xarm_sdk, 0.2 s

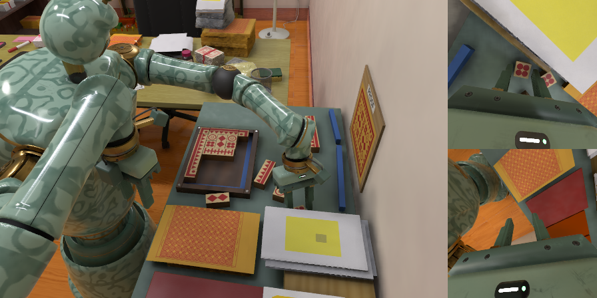R 337 -221 1041, 0 -1 -100, 94 -33 0, 39. L 650 -47 832, 13 -25 -96, -90 -44 -1, 40. Base. Camera 593 -574 1511, -17 72 -68, 98 17 -6
right.set_servo_cartesian([337.5, -220.8, 1041.0, 179.8, 0.4, 70.5])
right.set_gripper_position(302)
left.set_servo_cartesian([650.2, -46.6, 832.3, -179.6, -16.5, -63.8])
left.set_gripper_position(308)
base.move(0.0, 0.0, 0.0)

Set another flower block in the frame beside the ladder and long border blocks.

right.set_servo_cartesian([337.4, -220.6, 1041.0, 179.8, 0.4, 70.6])
left.set_servo_cartesian([650.8, -46.9, 832.5, -179.6, -16.5, -63.8])
left.set_gripper_position(0)
